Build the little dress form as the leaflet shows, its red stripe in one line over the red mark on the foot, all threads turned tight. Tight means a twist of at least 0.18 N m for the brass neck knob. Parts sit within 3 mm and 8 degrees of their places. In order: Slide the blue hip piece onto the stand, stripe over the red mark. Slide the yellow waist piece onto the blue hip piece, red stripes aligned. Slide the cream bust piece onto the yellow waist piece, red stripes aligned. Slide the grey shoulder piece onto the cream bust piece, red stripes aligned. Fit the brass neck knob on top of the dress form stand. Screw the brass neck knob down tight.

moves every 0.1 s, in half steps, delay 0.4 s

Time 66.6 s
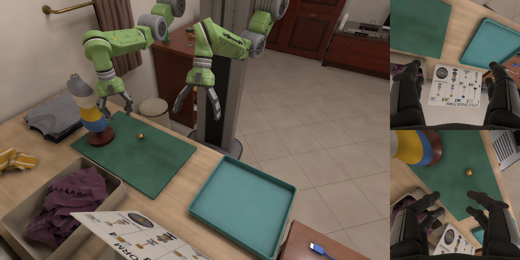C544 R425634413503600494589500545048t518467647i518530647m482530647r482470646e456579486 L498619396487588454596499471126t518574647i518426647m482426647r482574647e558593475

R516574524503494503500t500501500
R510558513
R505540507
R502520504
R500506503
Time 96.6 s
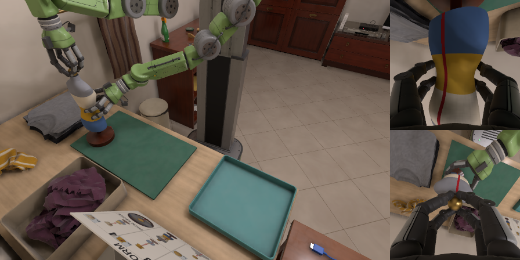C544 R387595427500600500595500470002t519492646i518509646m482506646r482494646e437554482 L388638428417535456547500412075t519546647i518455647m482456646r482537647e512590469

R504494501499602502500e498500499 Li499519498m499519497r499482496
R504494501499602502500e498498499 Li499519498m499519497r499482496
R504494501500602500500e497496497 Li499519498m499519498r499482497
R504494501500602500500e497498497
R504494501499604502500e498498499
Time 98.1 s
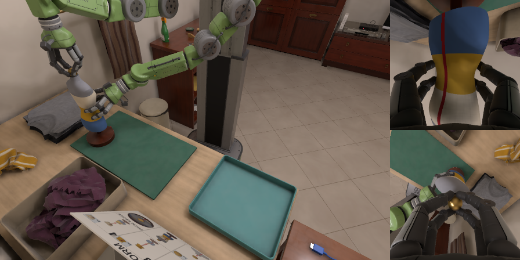C544 R388595427500600501400500501002t519492646i518509646m482506646r482494646e437557482 L388638427417535456547500412075t519546646i518455646m482456646r482537647e512590469

Rt499511495i501486494m501484491r501514493
Rt500505498i500493497m500492496r500507497
R504494501499498502500t500500501i500500501m500500501r500500501
R504494501499494502500t500499500i500501500m500501500r500499500
R504496501500492500500t500498500i500501500m500501500r500498500
R503496500500480500500t500498499i500502499m500502499r500498499
R503496500500462500500t500497499i500502499m500503499r500497499
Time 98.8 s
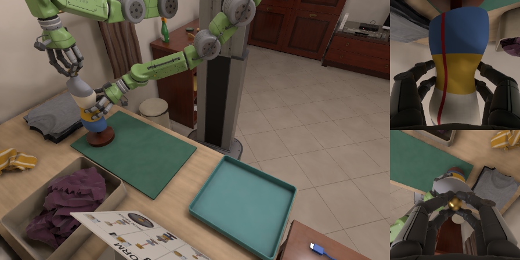C544 R387595427500600501401500516002t519491646i518510646m482506646r482494646e436558481 L388638427417535456547500412075t519546646i518455647m482456646r482537647e512590469

R504498501500438500500t499493500i500507500m500509500r500490500
R504498501501414498500t499492500i500507500m500510500r500490499e503476503
R504500501501400498500t499496501i500505501m500509501 L504498501e500504500
R503500503500396500500i500500501m500503500r500498500
R503500503500396500500t500501500i500498500
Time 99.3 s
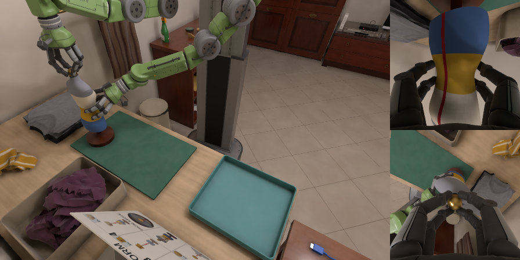C544 R387595427500600500400500499009t519488646i518513646m482510646r482490647e437557481 L388638427417535456547500412075t519546646i518455647m482456646r482537647e512590469

R503496503500396500500m500498501
R504498501500396500500
R503500500500396500500m500499500
R503498500500396500500e497496497
R503498503500396500500e497504497
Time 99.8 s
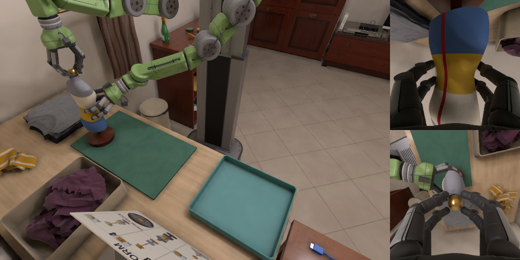C544 R388595427500600500440500420021t518482647i518518647m482519646r482481646e438552483 L388638427417535456547500412075t519546646i518455647m482456647r482537647e512590469

R503498503500396500500e497504497
R504498501500396500500e497502497
R503498500500396500500e498500496
R503498500502394501500e498500496
R503498503502396501500
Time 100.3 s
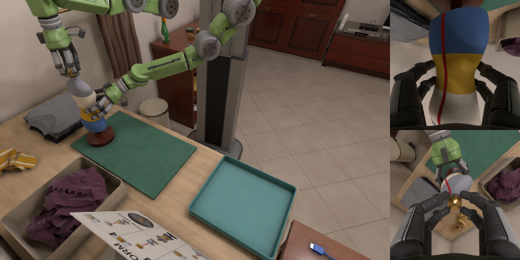C544 R388595427500600500534500406019t518482647i518517646m482517646r482482646e438550483 L388638427417535456547500412075t519546646i518455646m482456647r482537647e512590469

R503498503500396500500e498498499
R503498503500396500500e497504497
R503498500500396500500e497504497
R503498500500396500500e497500497
R504498501500396500500e497500497
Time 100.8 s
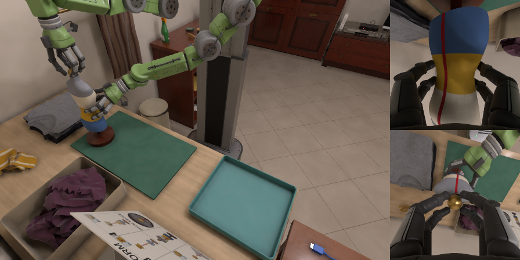C544 R388595427500600501597501477019t518482647i518517646m482518646r482482646e438549483 L388638427417535456547500412075t519546646i518455646m482456647r482537647e512590469

R503498503500396500500e497502497
R503498503500394500500
R503498503500394500500e498496499
R503498500500396500500e497504497
R503500500500396500500e497506497
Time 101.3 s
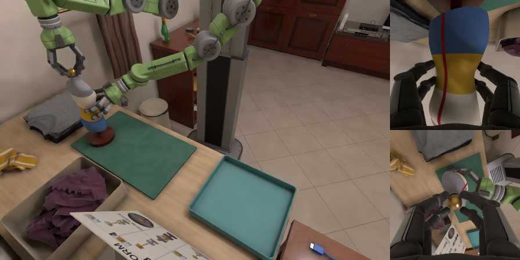C544 R388595427500600500572500569019t518482647i518517646m482518646r482482646e438550483 L388638427417535456547500412075t519546646i518455646m482456647r482537647e512591469

R503498500500396500500e497502497
R503498503500396500500
R503498503500396500500e498498499
R504498501500406500500 Le496492499
R504498501500426500500
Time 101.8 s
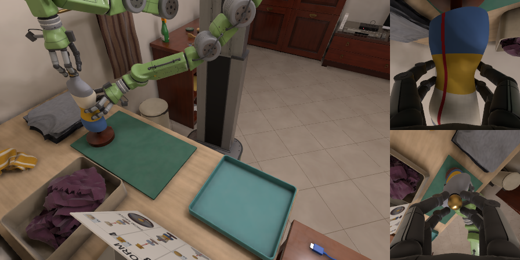C544 R388595427500600500472500596019t518482647i518517646m482518646r482482646e438550483 L388638427417535456547500412075t519546646i518455646m482456647r482537647e512591469

R503498500500454500500
R503500503500480500500
hold
hold
hold
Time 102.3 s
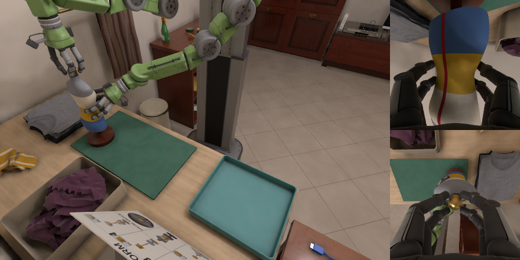C544 R388594427500600500412499547019t518482647i518517646m482518646r482482646e439548483 L388638427417535456547500412075t519546646i518455647m482456647r482537647e512590469

R503498500500502500500t500505500i500495500m500495500r500504500
R503498500500504500500
R503498500500506500500t500505500i500495500m500495500r500504500
R503498503500506500500t500505500i500495500m500495500r500504500
R503498503500506500500t500505500i500495500m500495500r500504500
R504498501500508500500t500505500i500500499m500495500r500505500
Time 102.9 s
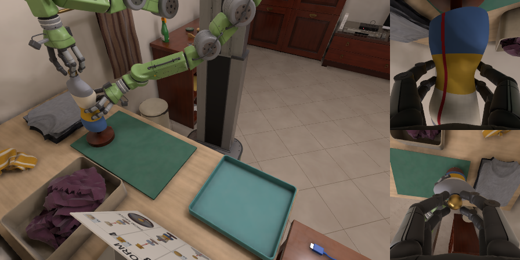C544 R388595427500600501408500540017t518483647i518516646m482517646r482483646e439547483 L388638427417535456547500412075t519546646i518455646m482456647r482537647e512590469

R504498501500514500500t500506499i500501499m500494499r500505500
R504498501500520500500t500506499m500494499r500499500
R503498503500534500500t500505498i500492498m500493497r500505498
R502498501500550500500t500508496i500485495m500487494r500511495
R502498501499574502500t500512493i500481492m500482491r500516492
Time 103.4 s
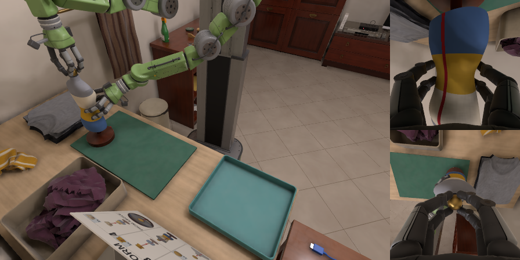C544 R388595427500600501411500545006t518490647i518512647m482511647r482489647e438547483 L388638427417535456547500412075t519546646i518455646m482456647r482537647e512590469

R504498501500592503500
R504496501502600501500r500514493
R504496501500602500500t499511495i500484493
R504496501499602502500e497506497
R504496501499602502500
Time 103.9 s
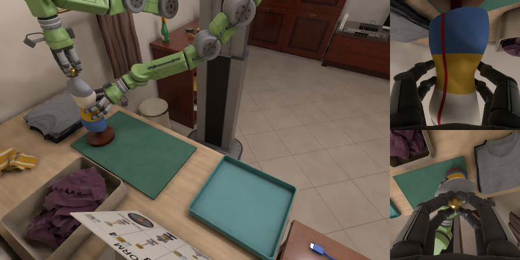C544 R387595427500600500437500578000t519493646i518509646m482507646r482492645e438550483 L388638427417535456547500412075t519546646i518455646m482456647r482537647e512590469

R504496501500602500500e497498497
R503496500500602500500e497494497
R503496500500602500500e497496497
R504494501500602500500e497498497
R503494500499602502500e497500497
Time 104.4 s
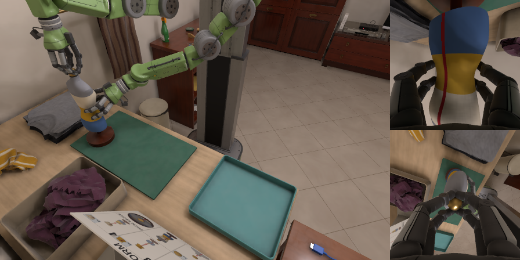C544 R388595427500600500528500596000t520494646i518508646m482506646r482493645e438554482 L388638427417535456547500412075t519546646i518455646m482456647r482537647e512590469

R502496501500602503500e497500497
R503494503502602501500e497496497
R502494501500602500500e497496497
R502496501499604502500e497498497
R503496503500604500500m500485493r500515494
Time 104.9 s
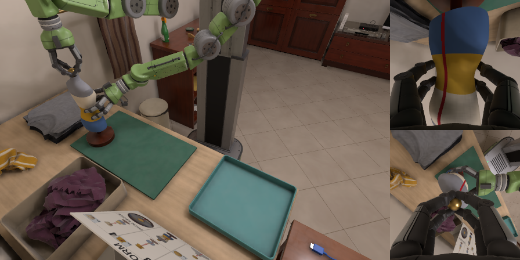C544 R388595427500600500595500531000t520496645i518507646m482506646r482493645e438554482 L388638427417535456547500412075t519546646i518455646m482456647r482537647e512590469

R503496503500602500500e497498497
R503496503500602500500r500515493e498494499
R503496503500602500500i500484492e498498499
R503496503499602502500e498502499 Lt499487499i501519498m501519497r501482496
R506496502500602503500e498500499
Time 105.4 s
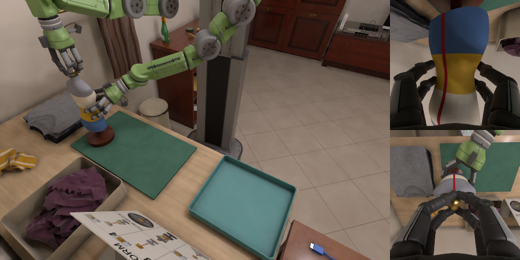C544 R388595427500600501579500439000t520498644i518508646m482506646r482492645e437554482 L388638427417535456547500412075t519546646i518455646m482456647r482537647e512590469

R506496502500602500500e498496499
R504496501500602500500e497496497
R504496501500602500500e497500497
R506496502500602500500e498500499
R506496502499602502500
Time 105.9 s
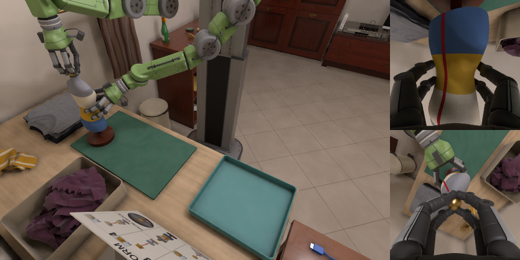C544 R387595427500600501494501400000t520497645i518508646m482506646r482493646e438554482 L388638428417535456547500412075t518546646i518455646m482456646r482537647e512590469

R506496502499604502500
R506496500500600500500
R506496500500582500500m500484492
R506496500500560500500
R506496500500534500500
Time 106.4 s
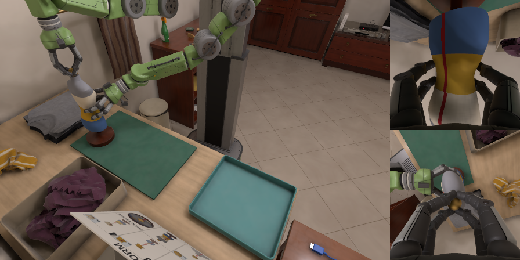C544 R387595427500600500414500448000t520497645i518508646m482506646r482493646e437555482 L388638428417535456547500412075t518546646i518455646m482456646r482537647e512590469

hold
hold
R506496500500496500500m500485492
R506496500500494500500t499502499i500490495m500491495r500509496
R506496500500492500500t499492501i500501499m500503499r500498499
